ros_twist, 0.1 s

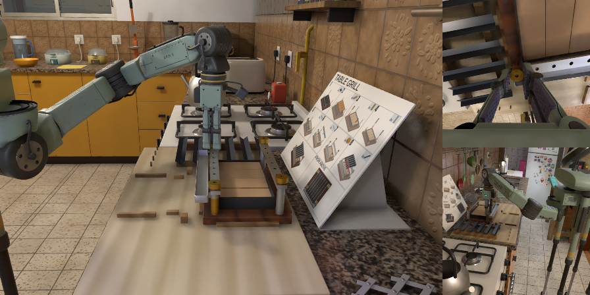R 693 2 102, 0 0 -100, -39 -92 0, 24. Base. Camera 481 -860 401, 25 91 -34, 97 -26 1

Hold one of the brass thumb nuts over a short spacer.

twist: {linear: {x: 0.000, y: 0.000, z: 0.000}, angular: {x: 0.00, y: 0.01, z: -0.05}}
gripper: {position: 0.016}
cmd_vel: {linear: {x: 0.000, y: 0.000}, angular: {z: 0.00}}
